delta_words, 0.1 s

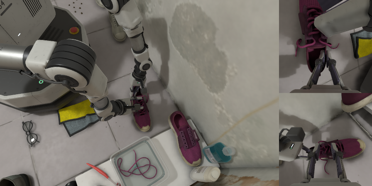R 42 814 304, 67 63 40, 15 41 -90, 34. L 12 882 382, -19 92 -35, -95 -26 -16, 3. Camera 947, 5 91 40, 100 -5 0

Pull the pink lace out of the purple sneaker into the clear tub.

R down 14 away 7 close 18 L down 3 tipaway 0 close 3
